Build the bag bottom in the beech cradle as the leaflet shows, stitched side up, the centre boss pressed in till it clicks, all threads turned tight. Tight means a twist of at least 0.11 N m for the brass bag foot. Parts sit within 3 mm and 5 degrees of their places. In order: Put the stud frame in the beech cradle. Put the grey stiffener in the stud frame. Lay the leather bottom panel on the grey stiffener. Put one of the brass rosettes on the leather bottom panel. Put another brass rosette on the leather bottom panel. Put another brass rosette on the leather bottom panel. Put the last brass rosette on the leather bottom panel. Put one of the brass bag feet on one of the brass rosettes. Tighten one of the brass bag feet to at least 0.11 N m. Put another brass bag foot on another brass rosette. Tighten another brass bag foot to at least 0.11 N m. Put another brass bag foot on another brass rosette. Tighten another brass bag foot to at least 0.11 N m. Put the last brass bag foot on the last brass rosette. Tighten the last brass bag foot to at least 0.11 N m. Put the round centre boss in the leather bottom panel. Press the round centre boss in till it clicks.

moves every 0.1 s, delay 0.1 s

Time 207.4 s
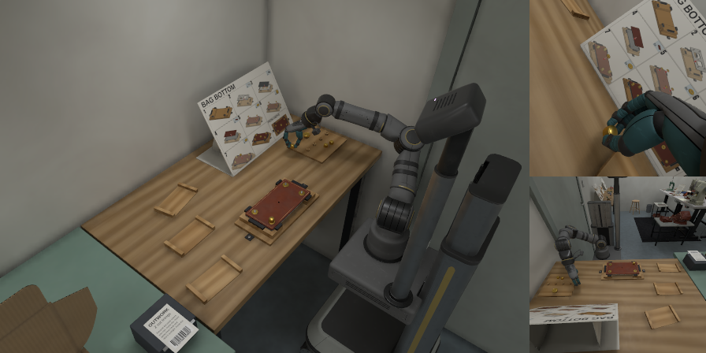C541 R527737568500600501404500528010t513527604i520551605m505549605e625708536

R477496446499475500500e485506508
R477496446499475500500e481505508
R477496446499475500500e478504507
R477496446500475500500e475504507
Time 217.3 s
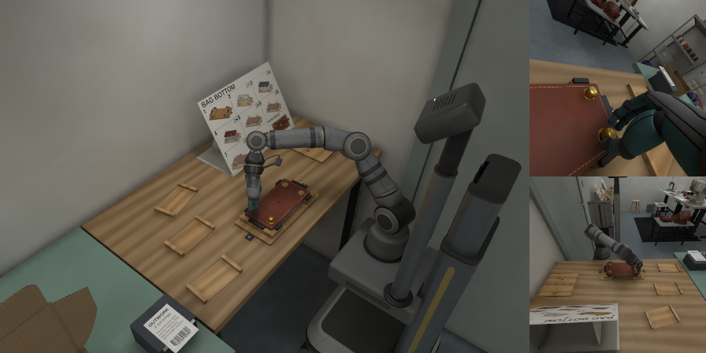C541 R494739486499600500496500400021t512523604i520555605m505556605e573696513

R502503502500472498500
hold
R501501501
hold
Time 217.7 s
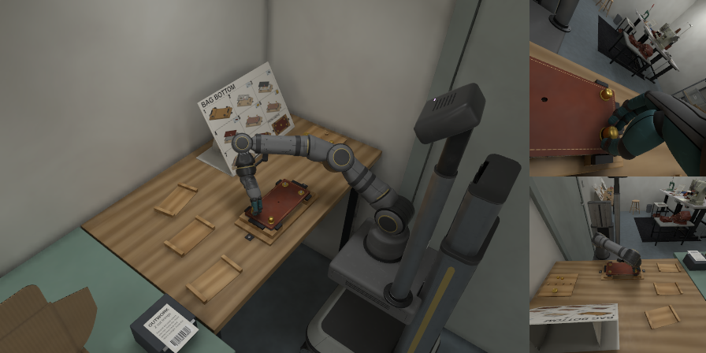C541 R494740486500600500529500404021t512523604i520555605m505556605e560706510

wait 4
R501499500
hold
hold
hold
Rt500503500i500497500m500497500
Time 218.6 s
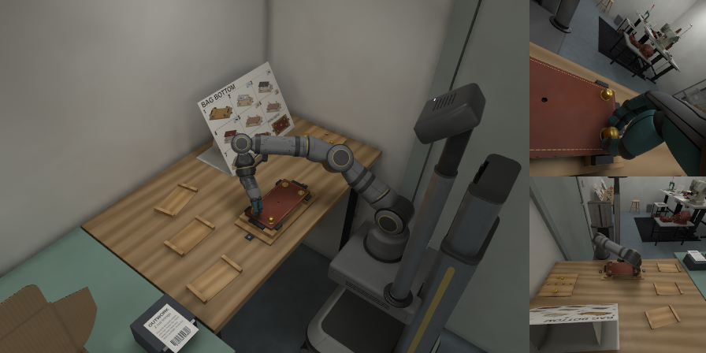C541 R494740486501600500529500404021t512523604i520555605m505556605e560707510

R500499501500502501500t500505500i500495500m500495500
R500499501500504501500i500494500m500495500
R500499500500506500500t500499500i500494500m500494500
R500499500500509500500t500499500i500494500m500494500
R500499500500513500500i499499500m500494500
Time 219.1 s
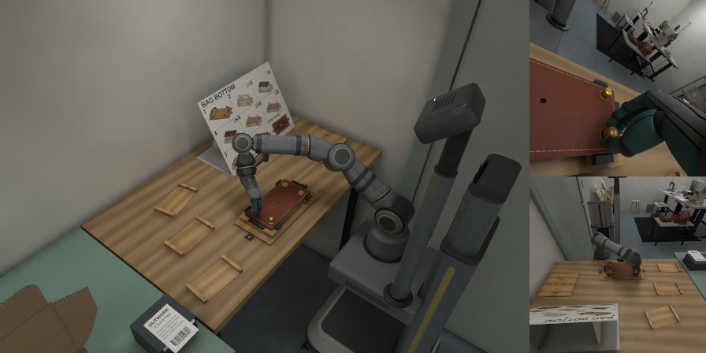C541 R494740486500600500526500403013t513525605i521550606m505551606e561706510

R500499501500524500500t500503499i499498499m500499499
R500499502500537500500t501508498i499496498m500498498
R501499502500550500500t501513497i499493498m500496497
R501499501500559501500t502515496i498492497m500494497
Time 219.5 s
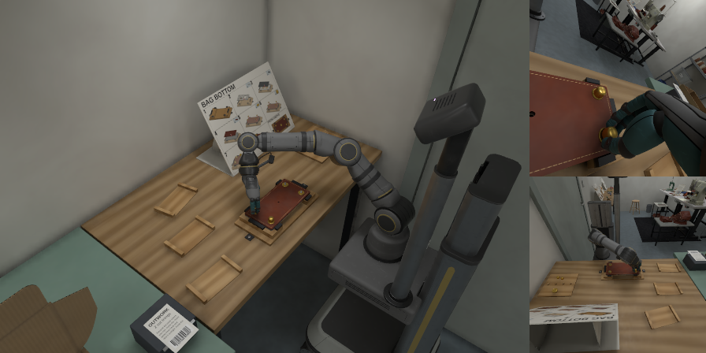C541 R494740485500600500509500400012t512524605i520549606m505548606e567700513

R501499501500565501500i498492497
R501499501500568500500t503514496i498491497m500493497
R501500501499569500500
R501500501499568501500i498492497m499493497
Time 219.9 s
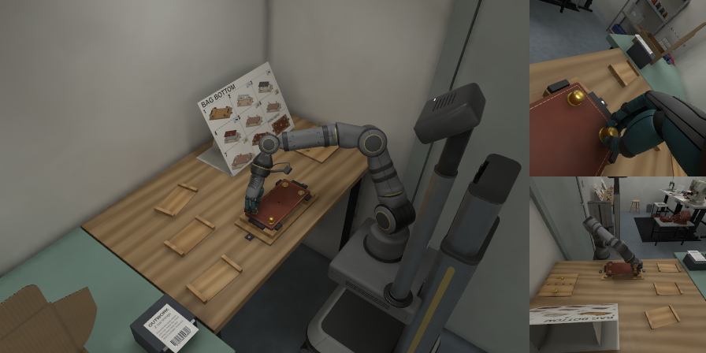C541 R494740485501600501439501421010t511526604i520548606m506548605e585686507

R501499501500565501500
R501499501500562501500
R501499501500560500500
R501499500500558500500
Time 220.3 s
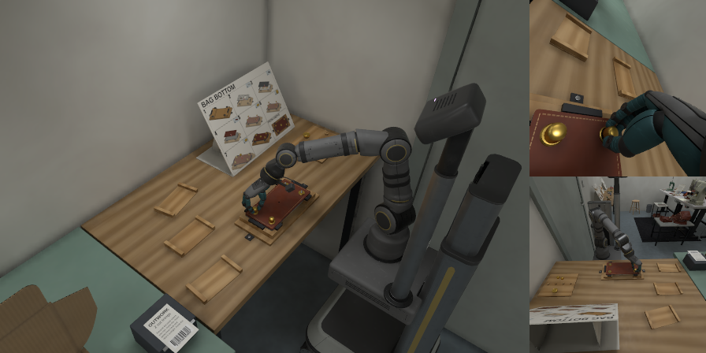C541 R494740486501600500401501483009t512526604i520548606m505548605e596679489

R500499500501559501500
R500499500501562501500
R500499500502565501500
R499499500502567501500
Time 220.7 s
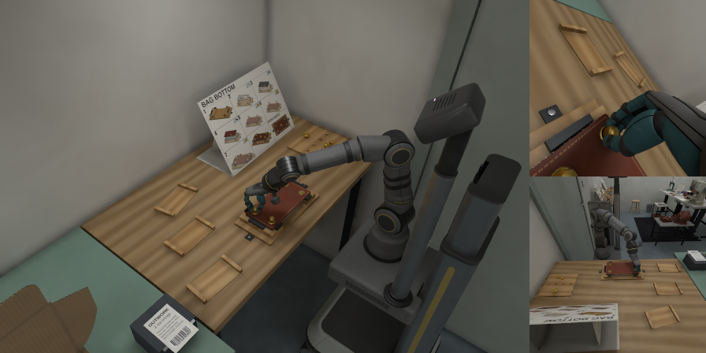C541 R494740486502600499412502548009t512527604i521549606m505549606e594679487

R499499500502568501500
R499499500502569501500
R500500500502569500500e438537495
R500500500502569500500
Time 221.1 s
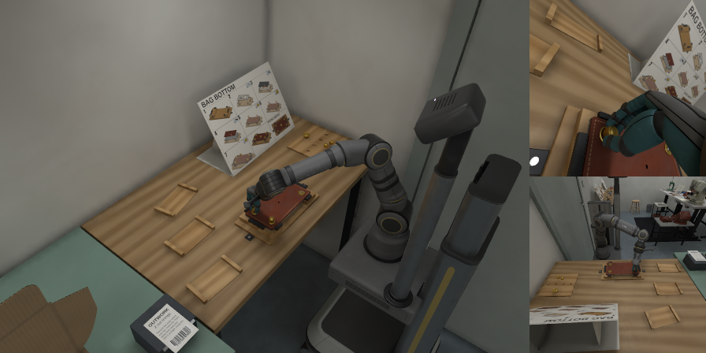C541 R494740486500600498469502595009t512527604i520549606m505549606e578685489

R501500500502560499500
R501500499501541499500
hold
hold
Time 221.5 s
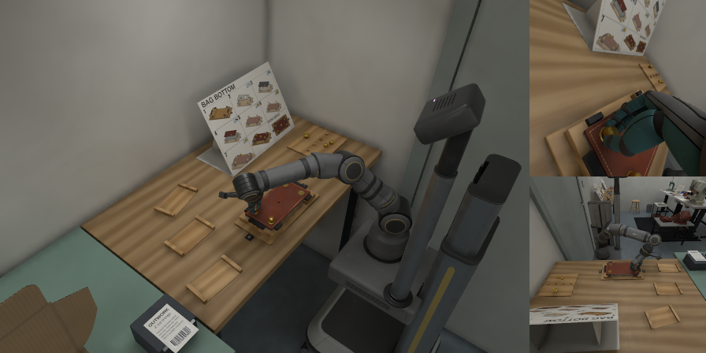C541 R494740486500600500535500594009t512527604i520549606m505549606e561697486

hold
hold
R501500500500498500500t502510497m500494497
R501500500500495500500t501504499i499496499m500497499
